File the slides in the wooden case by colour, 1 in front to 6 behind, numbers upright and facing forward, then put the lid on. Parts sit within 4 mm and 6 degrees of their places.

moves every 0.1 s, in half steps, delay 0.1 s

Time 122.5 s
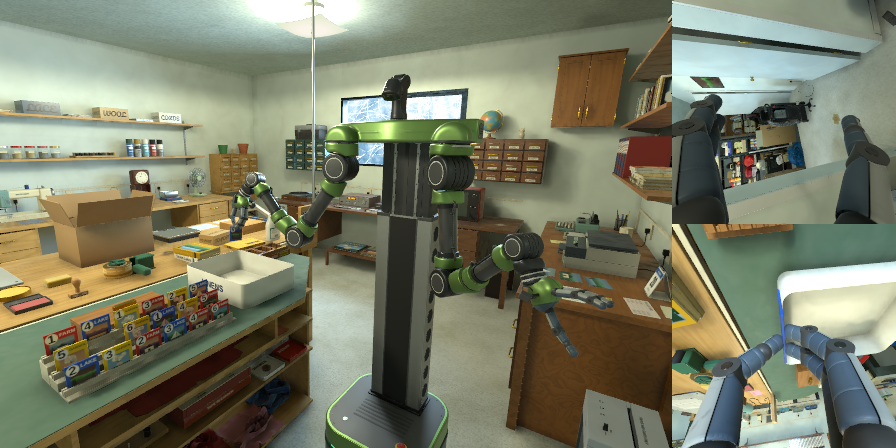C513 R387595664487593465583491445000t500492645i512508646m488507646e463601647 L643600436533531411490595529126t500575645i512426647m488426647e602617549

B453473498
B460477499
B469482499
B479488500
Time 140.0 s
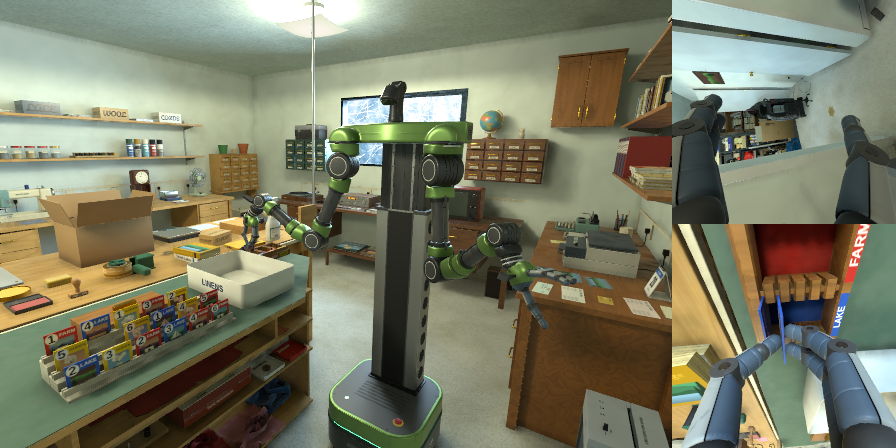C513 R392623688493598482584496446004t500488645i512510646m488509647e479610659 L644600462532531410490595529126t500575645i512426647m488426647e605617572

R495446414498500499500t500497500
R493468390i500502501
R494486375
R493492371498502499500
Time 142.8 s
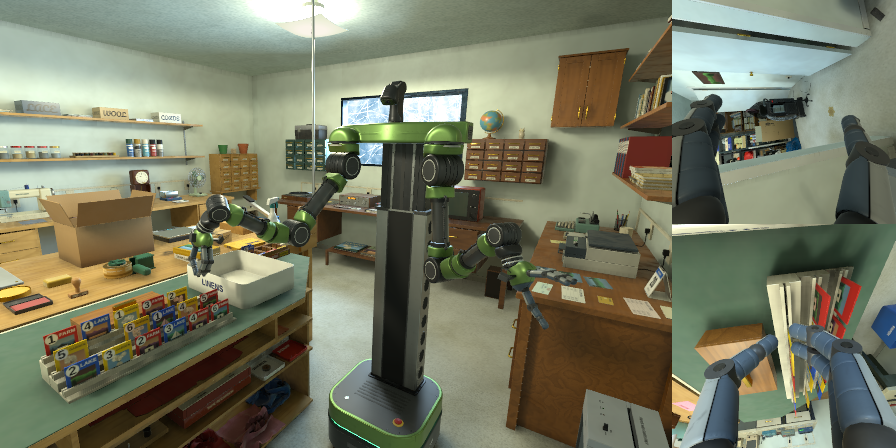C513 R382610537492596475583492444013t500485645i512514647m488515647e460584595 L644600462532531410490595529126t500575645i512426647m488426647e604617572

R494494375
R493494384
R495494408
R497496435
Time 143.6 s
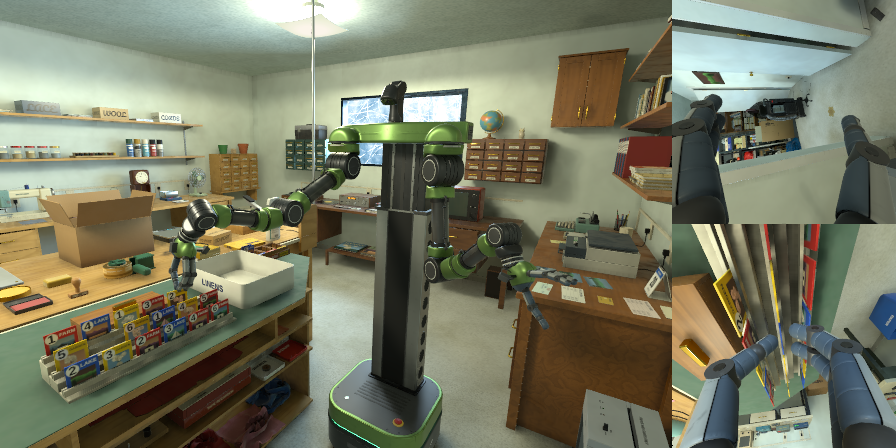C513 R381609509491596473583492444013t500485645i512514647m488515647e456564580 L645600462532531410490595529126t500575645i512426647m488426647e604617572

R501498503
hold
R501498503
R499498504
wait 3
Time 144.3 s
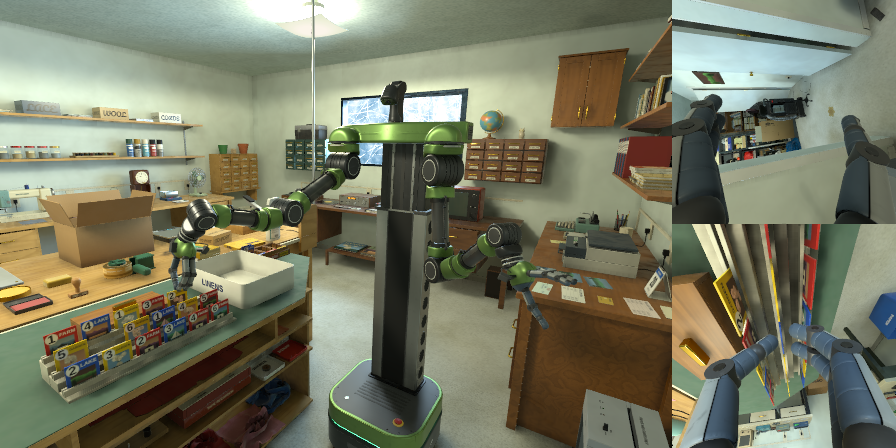C513 R381609509491596473583492444013t500485645i512514647m488515647e456564580 L645600462532531410490595529126t500575645i512426647m488426647e604617572

hold
B502499500
B509498500
B520495500
R498502499 B531493500
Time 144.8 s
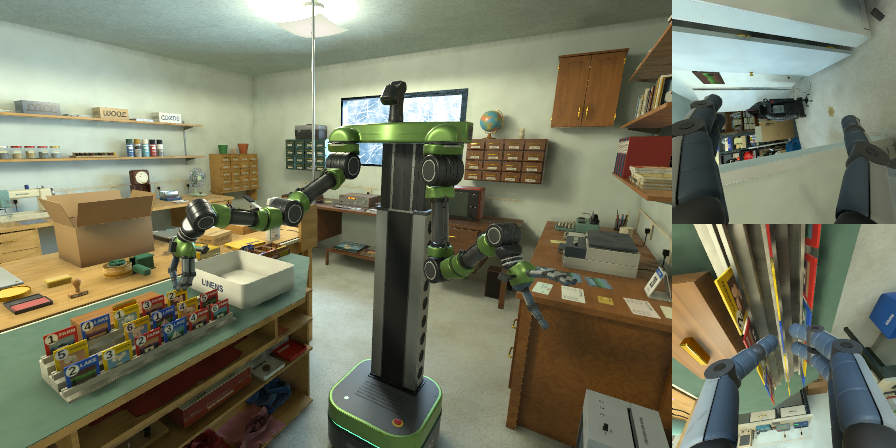C513 R379608507491596473583492444013t500485645i512514647m488515647e453563577 L643600460532531410489595529126t500575645i512426647m488426647e602617569

B540490501
B546488501
B551487500
B553487500
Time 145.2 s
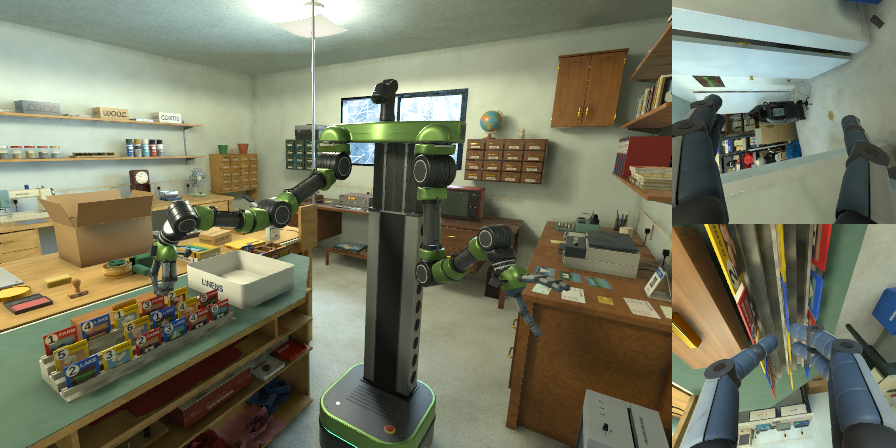C513 R366609495491596473583492444013t500485645i512514647m488515647e439563565 L630600448532531411490595529126t500575645i512426647m488426647e587617557

B553487500
B551487501
B547488501
B541490501
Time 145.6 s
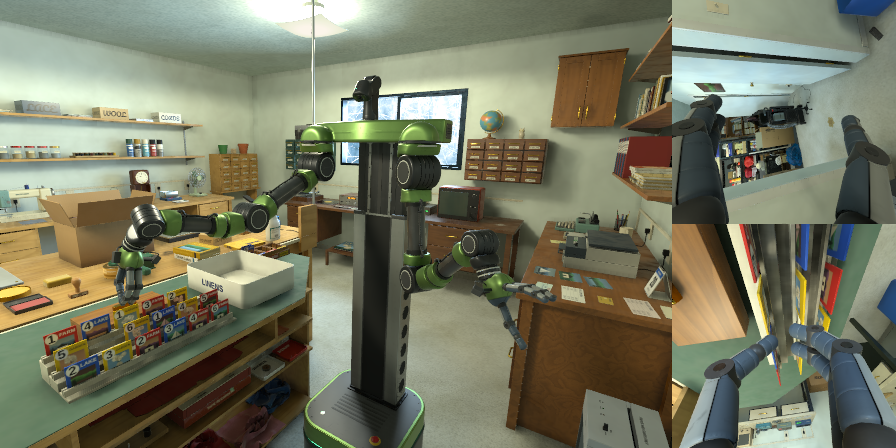C513 R349609480491596473583492444013t500485645i512514647m488515647e422564550 L613600434532531411490595529126t500575645i512426647m488426647e571617543

B533492500
B523494500
B512497500
hold
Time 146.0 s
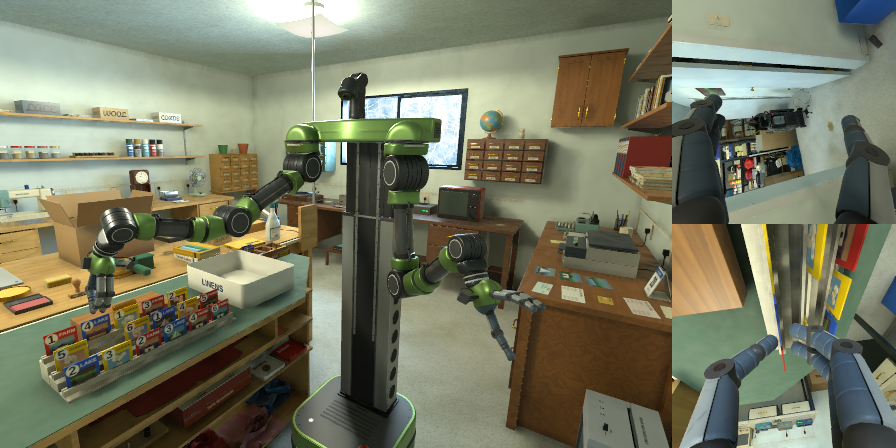C513 R338610471492596473583492444013t500485645i512514647m488515647e414564543 L602600425533531411490595529126t500575645i512426647m488426647e562617536

hold
hold
hold
hold
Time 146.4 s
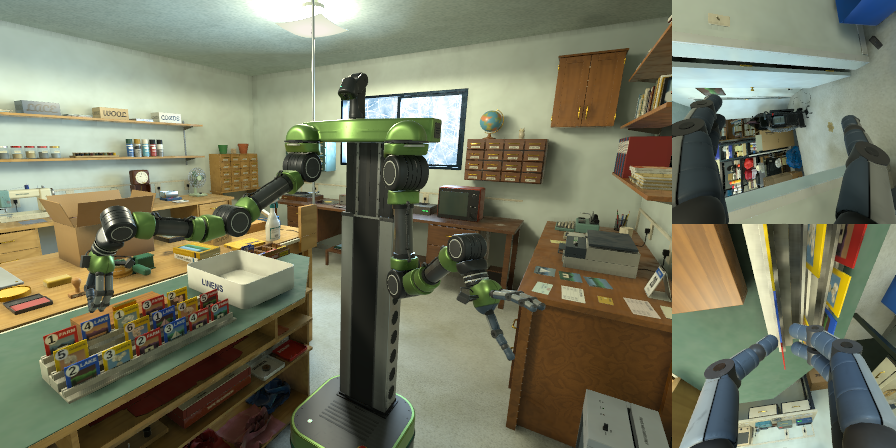C513 R339609472491596473583492444013t500485645i512514647m488515647e414564543 L604600426532531411489595529126t500575645i512426647m488426647e563617536

hold
hold
hold
hold
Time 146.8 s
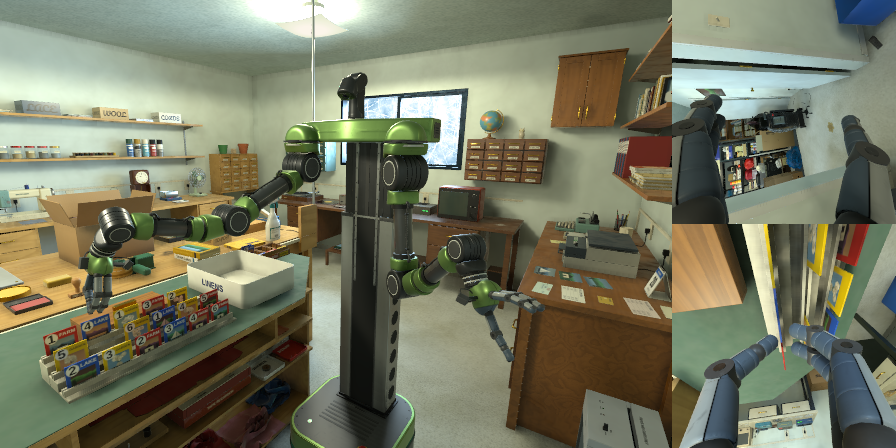C513 R339609472491596473583492444013t500485645i512514647m488515647e414564543 L603600425532531411490595529126t500575645i512426647m488426647e562617536

hold
hold
hold
R498510506
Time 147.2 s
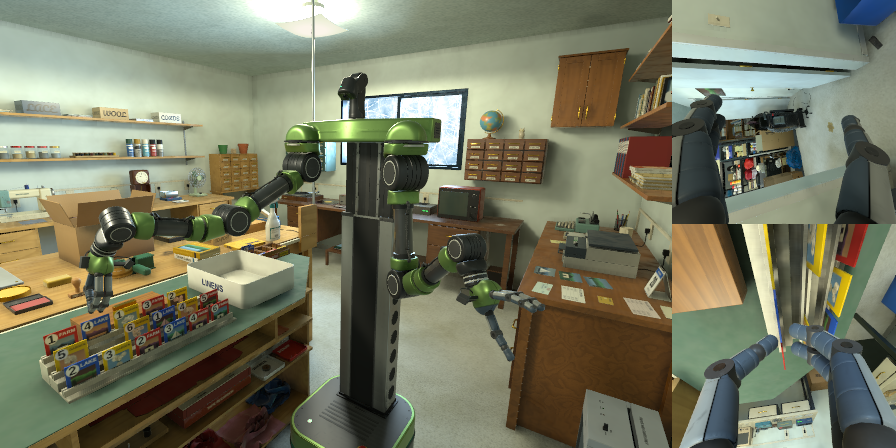C513 R339609472491596473583492444013t500485645i512514647m488515647e414564543 L603600425532531411489595529126t500575645i512426647m488426647e562617536

R497524508498502499500
R499536510
R500540506t500504500i500495500m500495500
R501534504t500505500i500494500m500494500
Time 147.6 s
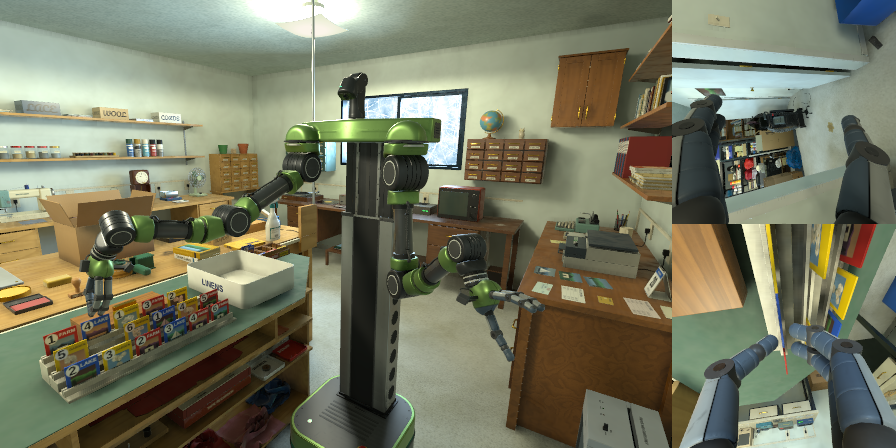C513 R338613472491596472582491444013t500485645i512514647m488515647e414565544 L603600425532531411489595529126t500575645i512426647m488426647e562617536

R501526504
Rt500505500i500494499m500494499
R501504503t500505500i500495499m500494499
Rt500503500
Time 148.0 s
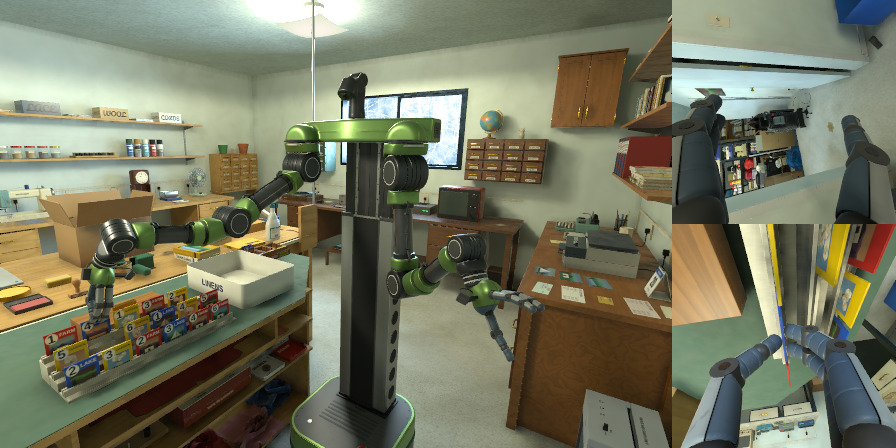C513 R338618473491596472582491444001t500490646i512508647m488508647e414566544 L603600425532531411489595529126t500575645i512426647m488426647e562617536

R501498503t500503498i500497499m500497499
R501488503t500507496i500495497m500495497
R501474503t500509494i500493496m500493496
R501454503t500509496
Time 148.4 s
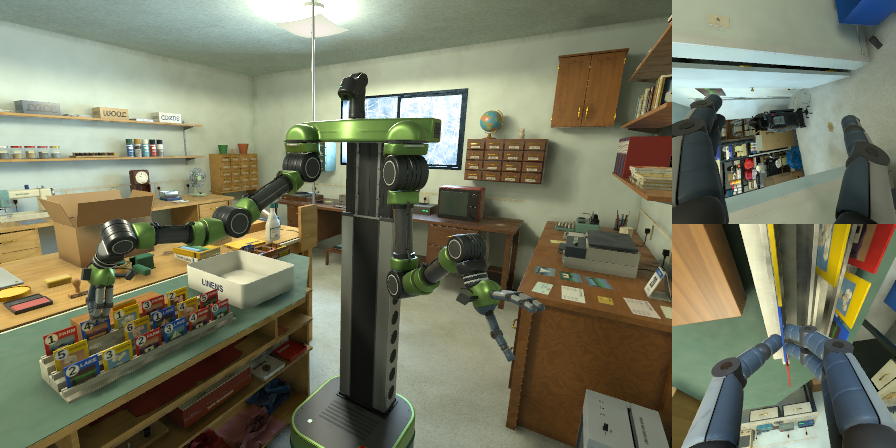C513 R338617473491596472582491444000t500491645i512507647m488507647e414565544 L603600425532531411489595529126t500575645i512426647m488426647e562617536

R501438503i500492497m500493497
R503430503
R501426503
R501428503
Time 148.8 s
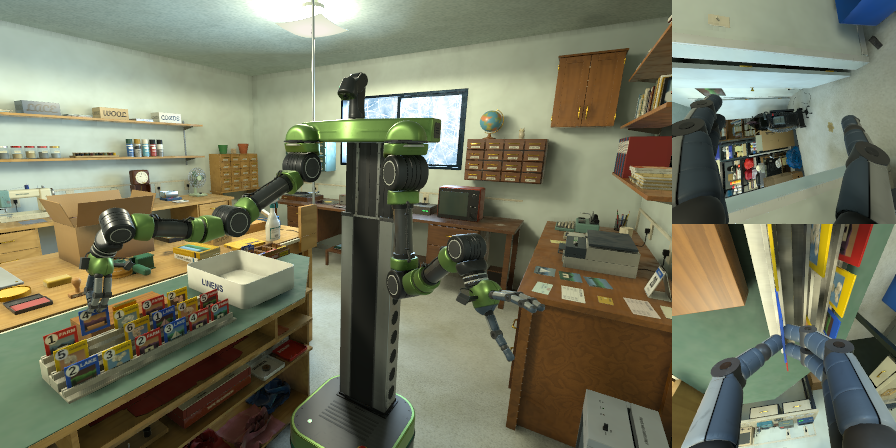C513 R338607473491596472582491444000t500491645i512507646m488507646e413564543 L603600425532531411489595529126t500575645i512426647m488426647e562617536

R501428503
R501440503
R501454503
R501472503
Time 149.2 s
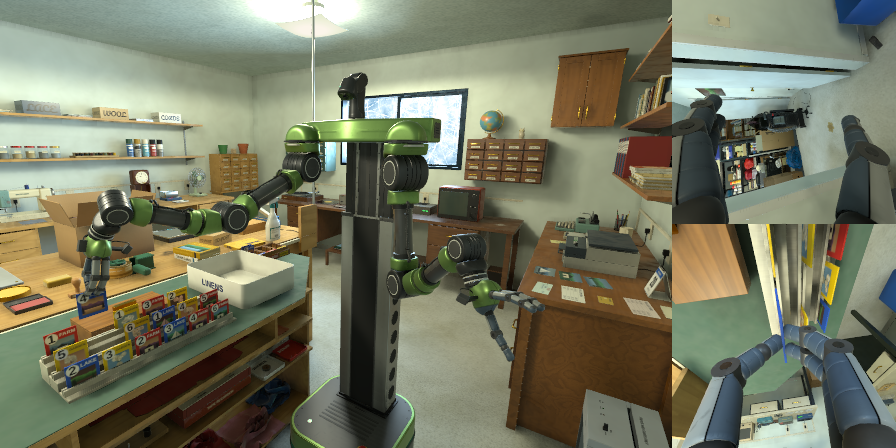C513 R338595472491596472582491444000t500491645i512506646m488507646e412560542 L603600425532531411489595529126t500575645i512426647m488426647e562617536

hold
hold
hold
B499500500
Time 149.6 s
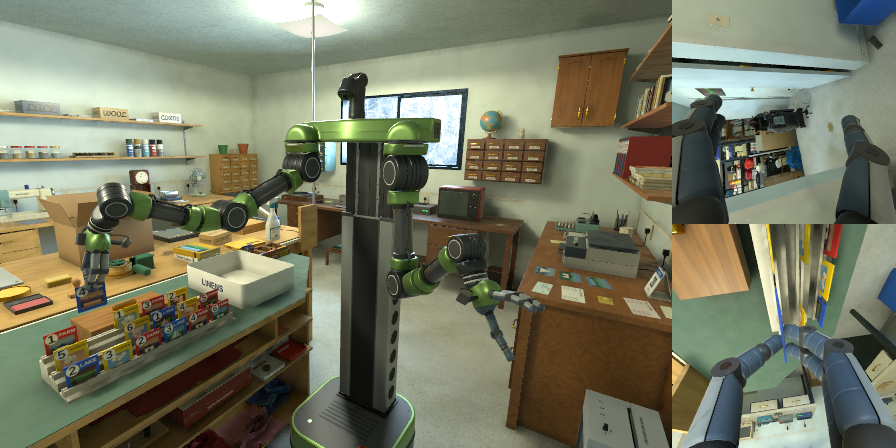C513 R338593472491596472582491444000t500491645i512506646m488507646e412560542 L603600425532531411489595529126t500575645i512426647m488426647e562617536

B492499500
B478498499
B462498499
B450497498
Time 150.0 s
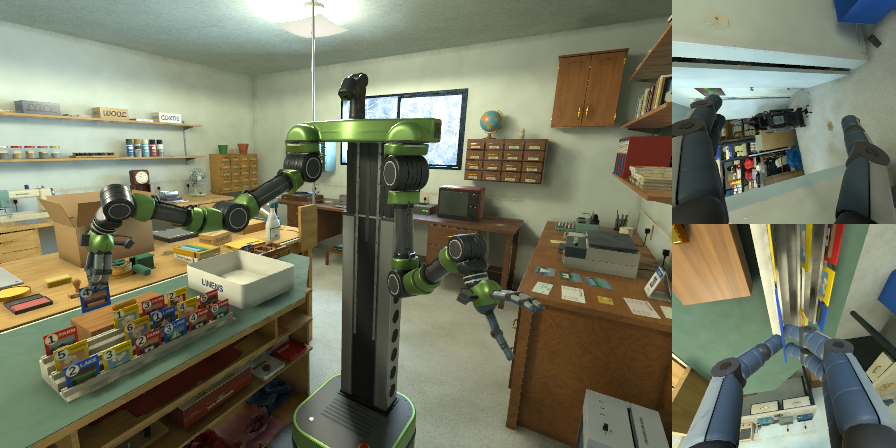C513 R341595478492596473582491444000t500491645i512506646m488507646e417561549 L606601431532531411490595530126t500575645i512426647m488426647e566617543

B442496498
B440496498
B444496499
B453497499
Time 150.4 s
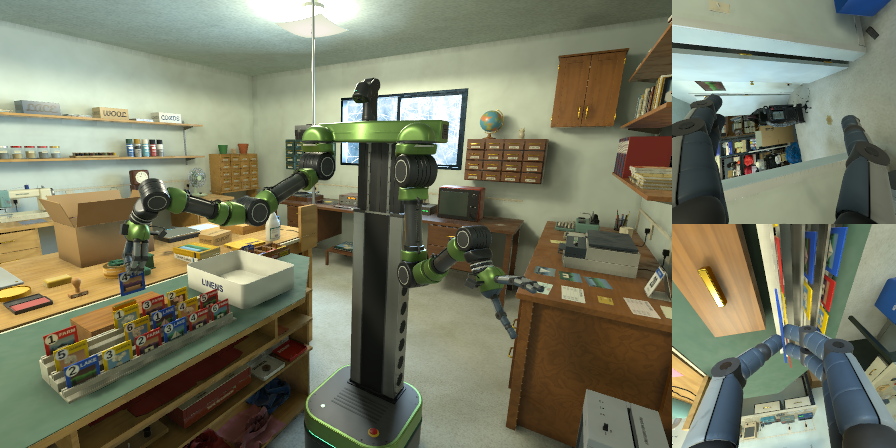C513 R355593503491596472582491443000t500491645i512506646m488507646e429560571 L619599454532531410489595529126t500575645i512426647m488426647e579617563

B466498499
B481499499
hold
hold
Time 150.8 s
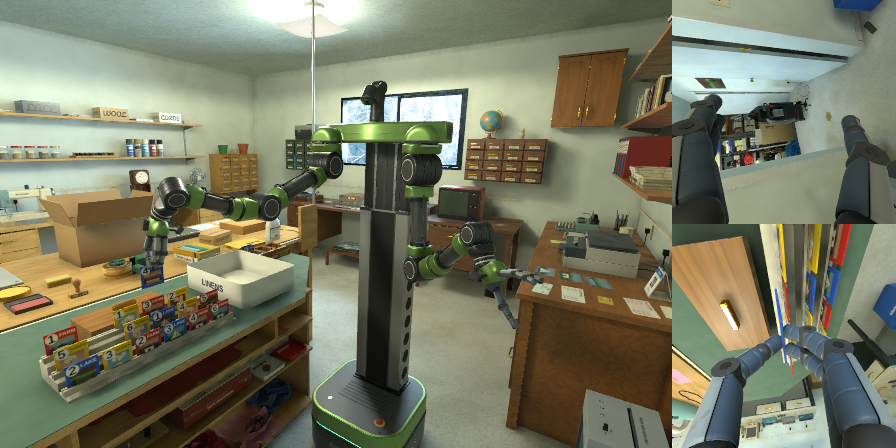C513 R360593511491596472582491443000t500491645i512506646m488507646e434559579 L624600461532531410490595529126t500575645i512426647m488426647e584617571

hold
hold
hold
hold
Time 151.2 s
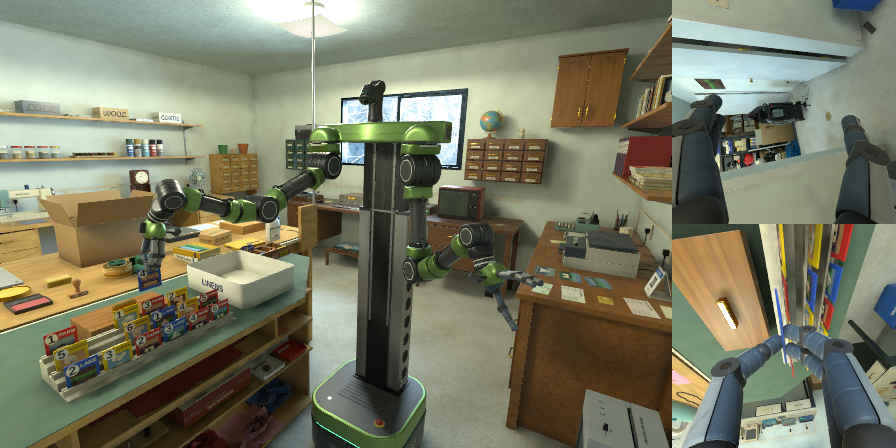C513 R359594510491596472582491443000t500491645i512506646m488507646e434560579 L623600460532531410490595529126t500575645i512426647m488426647e584617571

hold
hold
hold
hold
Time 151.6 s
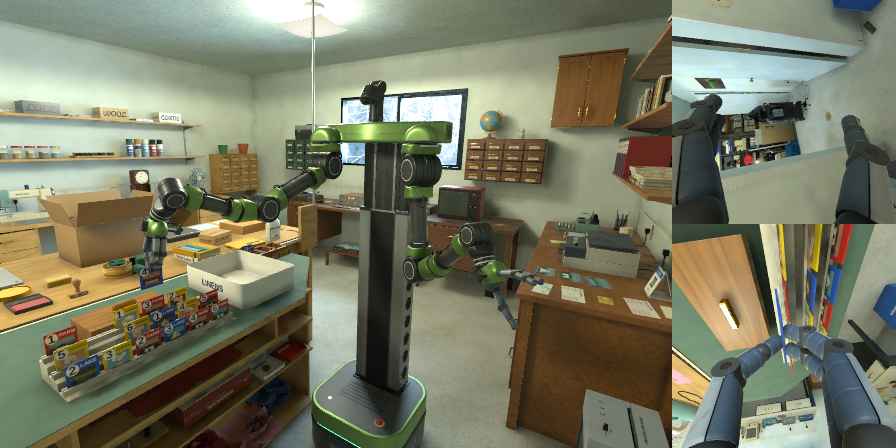C513 R359594510491596472582491443000t500491645i512506646m488507646e434560579 L623600460532531410490595529126t500575645i512426647m488426647e584617571

hold
hold
R502496518
R504496537
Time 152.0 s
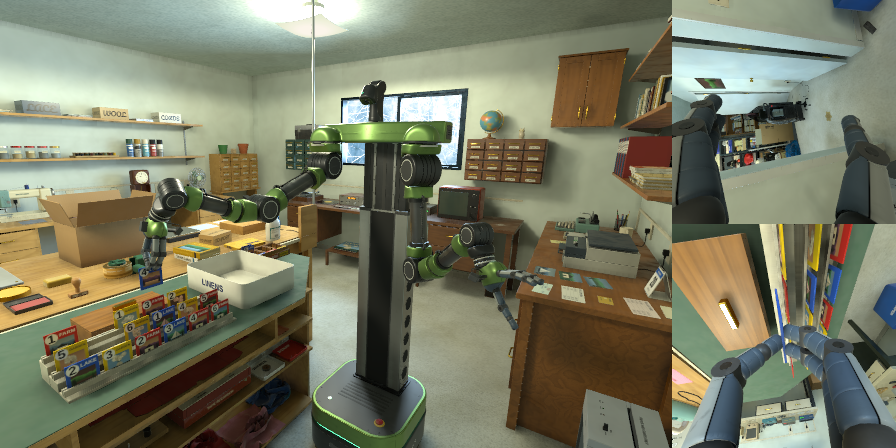C513 R359593510491596472582491443000t500491645i512506646m488507646e434560579 L623600461532531410490595529126t500575645i512426647m488426647e584617571

R505500571497500501500
R508502600
R509506623497500501500
R511506630497500501500
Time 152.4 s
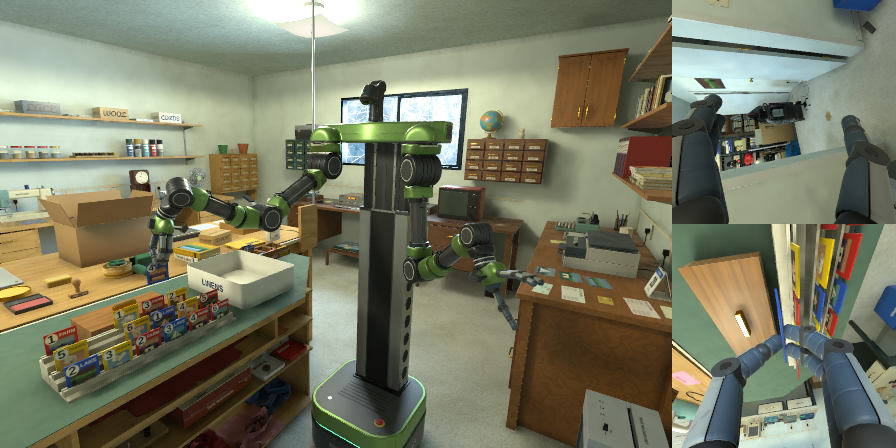C513 R360594528490595471582491443000t500491645i512506646m488507646e435574588 L623600460532531410490595529126t500575645i512426647m488426647e584617571

R511506635497500501500
R511506635497500501500
R514506634
R516508632497500501500
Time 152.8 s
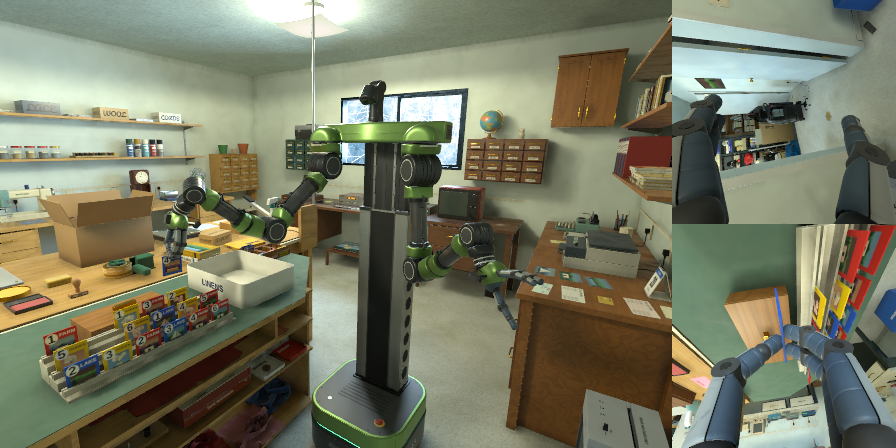C513 R362595548489595469582491443000t500491645i512506646m488507646e438588601 L623600461532531410490595529126t500575645i512426647m488426647e584617571

R521508632
R523508632497500501500
R525506631
R528506630499500502500
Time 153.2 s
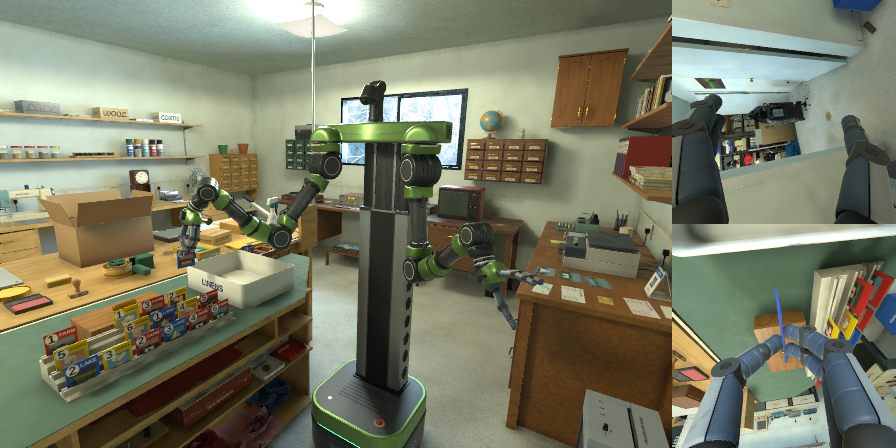C513 R365596571488594468582491443000t500491645i512506646m488507646e442598614 L623600461532531410490595529126t500575645i512426647m488426647e584617571

R530506630499500502500
R530506629
R532506629497500501500
R534506630497500501500
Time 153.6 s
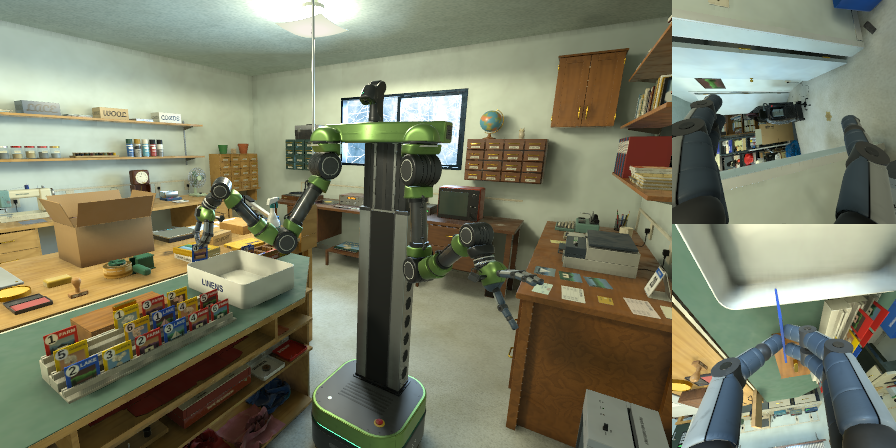C513 R370598593487593467582491444000t500491645i512506646m488507646e448605626 L623600461532531410490595529126t500575645i512426647m488426647e584617571

R537506629497500501500
R537504629497500501500
R537504627
R539506627497500501500
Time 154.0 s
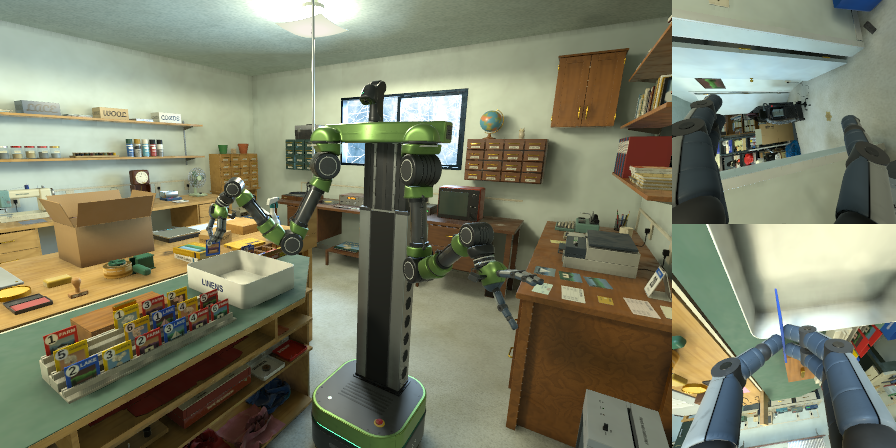C513 R376599616486593465582491444000t500491645i512506646m488507646e454610637 L623600461532531410490595529126t500575645i512426647m488426647e584617571

R539506627
R539506627499500502500
R539506627499500502500
R541506628499500502500
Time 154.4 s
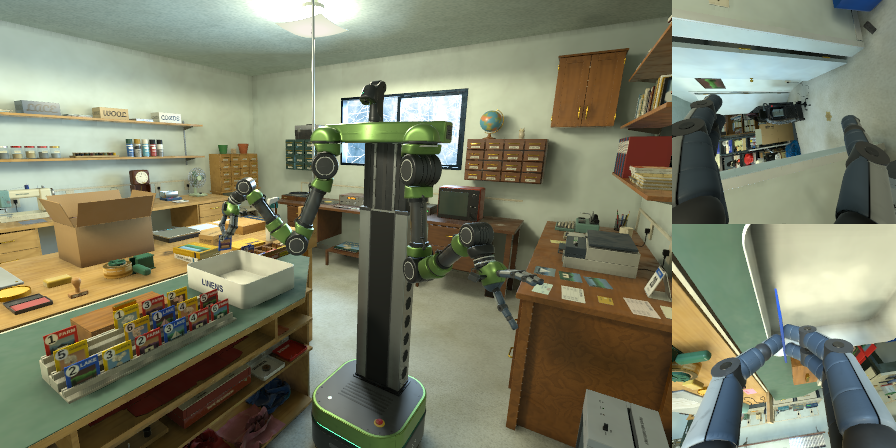C513 R382600638485592464582491444000t500491645i512506646m488507646e461612645 L623600461532531410490595529126t500575645i512426647m488426647e584617571

R541506628497500501500
R541506628497500501500
R542506626497500501500
R542506626
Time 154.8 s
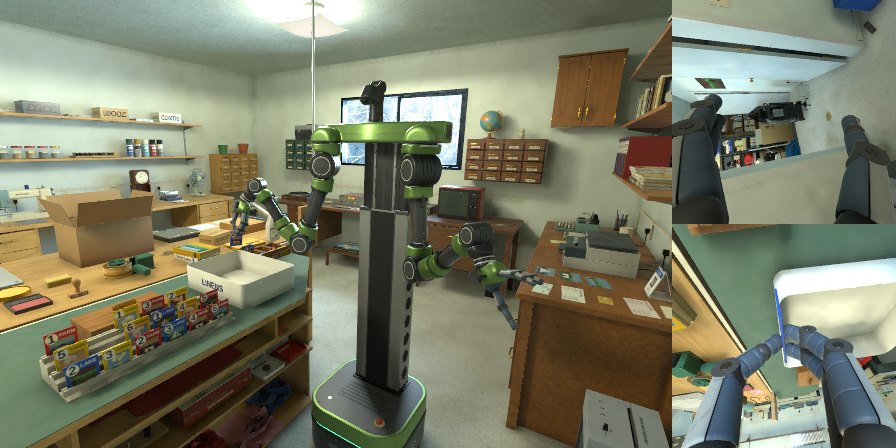C513 R389601660485591462582491444000t500491645i512506646m488507646e466613653 L623600461532531410490595529126t500575645i512426647m488426647e584617571

R542506626499500502500
R540510625499500502500
R536532613499500502500
R530556592499500502500
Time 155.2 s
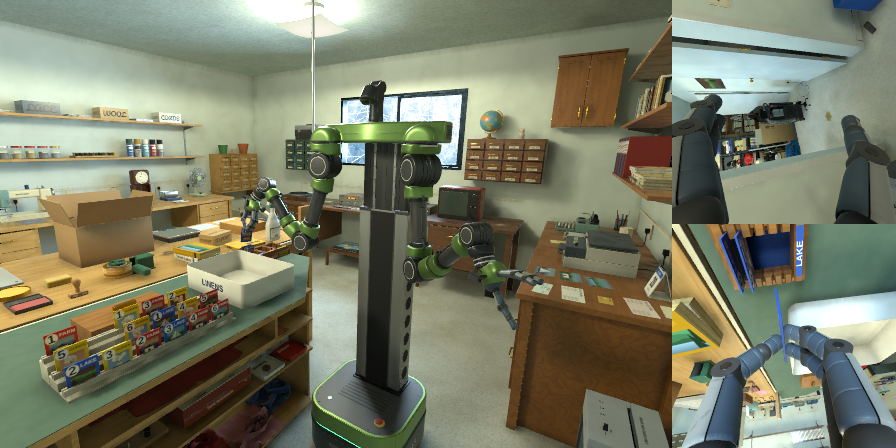C513 R395603681484591461583491444000t500491645i512506646m488507646e468613659 L623600461532531410490595529126t500575645i512426647m488426647e584617571

R521568558
R509562529
R504544508
R502526501
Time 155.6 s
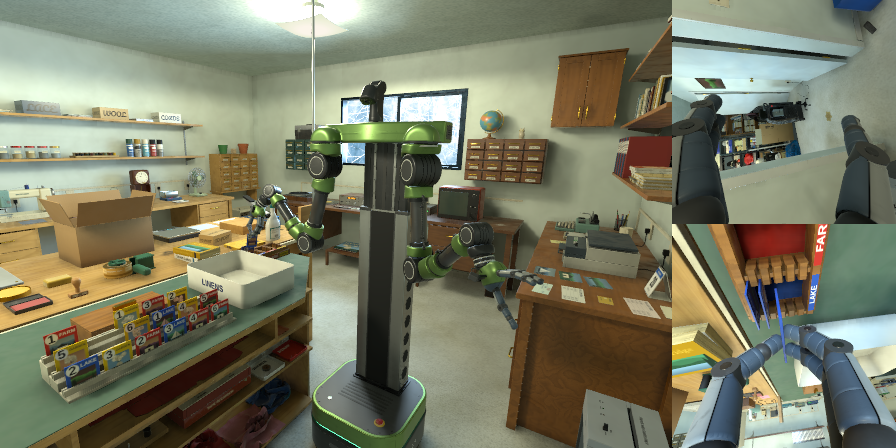C513 R397614689483590461583491444000t500491645i512506646m488507646e474615658 L623600461532531410490595529126t500575645i512426647m488426647e584617571

R500510500500500500500
hold
hold
hold
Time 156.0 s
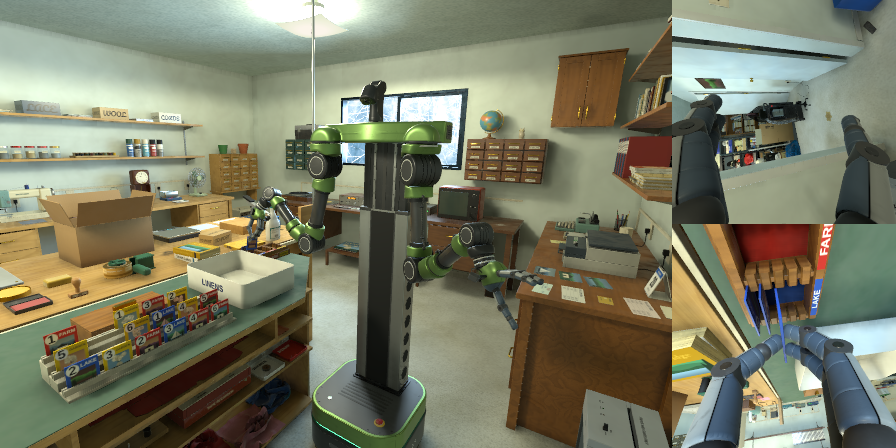C513 R397616689483591461583491444000t500491645i512506646m488507646e475615657 L623600461532531410490595529126t500575645i512426647m488426647e584617571

R498508499503500499500
R495514496503498499500
R495520496503498499500
R498520499
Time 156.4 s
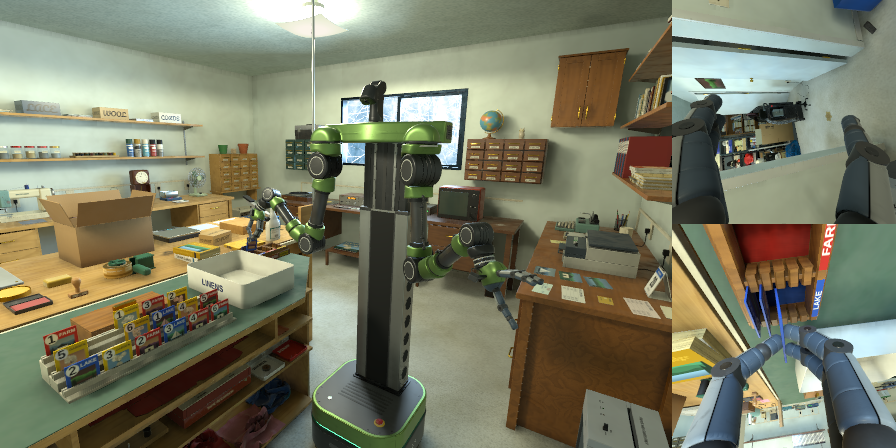C513 R396618688484591462583491445000t500491645i512506646m488507646e475615656 L623600461532531410490595529126t500575645i512426647m488426647e584617571

R503516505
R506512508
R504510506503500499500
R503512503505500497500
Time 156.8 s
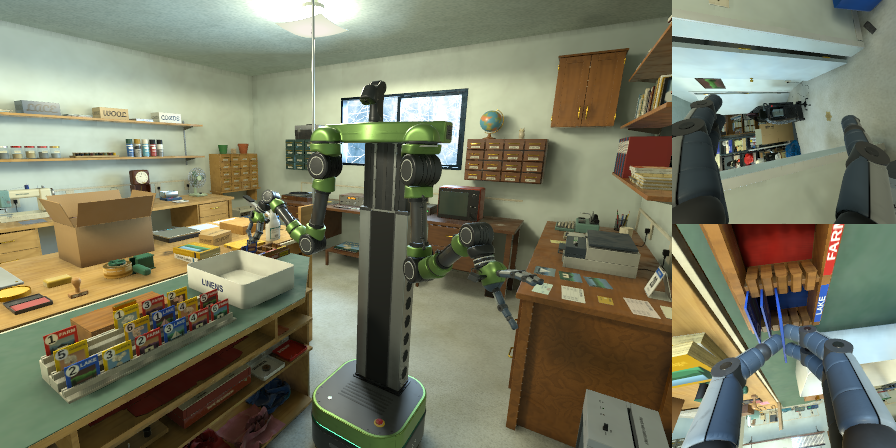C513 R397620689485591462583491445000t500491645i512506646m488507646e476615656 L623600461532531410490595529126t500575645i512426647m488426647e584617571

R499516496508500494500
R498522493512500496500
R496524488515500494500
R496524488516500495500
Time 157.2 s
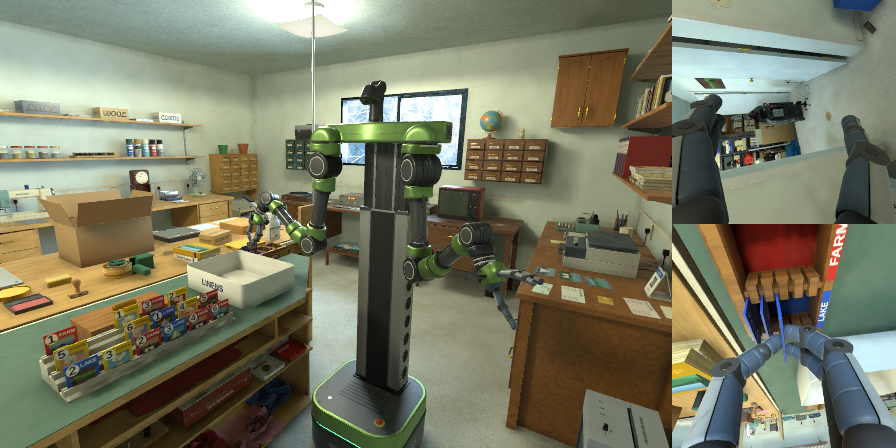C513 R396624688487594468583492445000t500491645i512507646m488507646e478616653 L623600461532531410490595529126t500575645i512426647m488426647e584617571

R495520490515500494500t500509496m500494498
R498518493510500495500
hold
R500506500
